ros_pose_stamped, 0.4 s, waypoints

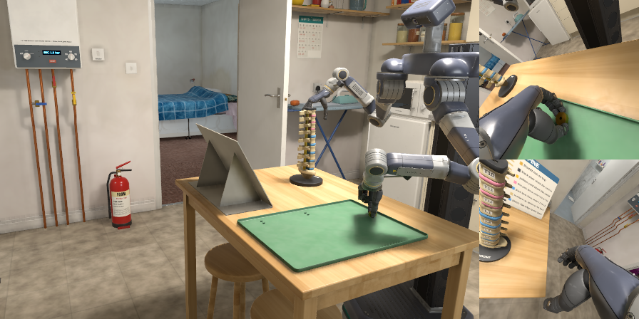R 352 -421 1005, 0 0 -100, 100 1 0, 77, tips 15 1 125, 21 93 126, 4 94 125, -12 94 122, -28 95 107. L 288 226 762, 0 0 -100, 32 95 0, 19, tips 16 -29 124, 24 -63 125, 6 -64 126, -10 -40 64, -21 -39 57. Base. Camera 822 1497 1275, -5 -97 -25, -100 5 1
right_pose: {position: {x: 0.3517, y: -0.4213, z: 1.0048}, orientation: {x: -0.705, y: -0.709, z: 0.002, w: 0.000}}
right_gripper: {position: 0.0773}
right_thumb: {thumb_x: 0.0150, thumb_y: 0.0011, thumb_z: 0.1246}
right_index: {index_x: 0.0210, index_y: 0.0931, index_z: 0.1257}
right_middle: {middle_x: 0.0040, middle_y: 0.0938, middle_z: 0.1253}
right_ring: {ring_x: -0.0124, ring_y: 0.0941, ring_z: 0.1216}
right_little: {little_x: -0.0282, little_y: 0.0953, little_z: 0.1069}
left_pose: {position: {x: 0.2879, y: 0.2263, z: 0.7622}, orientation: {x: 0.160, y: 0.987, z: 0.000, w: 0.001}}
left_gripper: {position: 0.0191}
left_thumb: {thumb_x: 0.0156, thumb_y: -0.0295, thumb_z: 0.1245}
left_index: {index_x: 0.0239, index_y: -0.0631, index_z: 0.1251}
left_middle: {middle_x: 0.0063, middle_y: -0.0640, middle_z: 0.1257}
left_ring: {ring_x: -0.0096, ring_y: -0.0403, ring_z: 0.0638}
left_little: {little_x: -0.0212, little_y: -0.0394, little_z: 0.0575}
base: {forward: 0.0000, left: 0.0000, turn_left: 0.000}

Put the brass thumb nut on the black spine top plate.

right_pose: {position: {x: 0.3499, y: -0.4102, z: 0.9877}, orientation: {x: -0.606, y: -0.795, z: 0.022, w: -0.004}}
right_gripper: {position: 0.0781}
right_thumb: {thumb_x: 0.0151, thumb_y: 0.0006, thumb_z: 0.1245}
right_index: {index_x: 0.0210, index_y: 0.0933, index_z: 0.1256}
right_middle: {middle_x: 0.0040, middle_y: 0.0941, middle_z: 0.1253}
right_ring: {ring_x: -0.0125, ring_y: 0.0944, ring_z: 0.1217}
right_little: {little_x: -0.0281, little_y: 0.0953, little_z: 0.1072}
left_pose: {position: {x: 0.2968, y: 0.2091, z: 0.8234}, orientation: {x: 0.137, y: 0.991, z: 0.000, w: 0.001}}
left_gripper: {position: 0.0041}
left_thumb: {thumb_x: 0.0163, thumb_y: -0.0469, thumb_z: 0.1195}
left_index: {index_x: 0.0228, index_y: -0.0556, index_z: 0.1230}
left_middle: {middle_x: 0.0055, middle_y: -0.0540, middle_z: 0.1220}
left_ring: {ring_x: -0.0095, ring_y: -0.0401, ring_z: 0.0596}
left_little: {little_x: -0.0202, little_y: -0.0404, little_z: 0.0547}
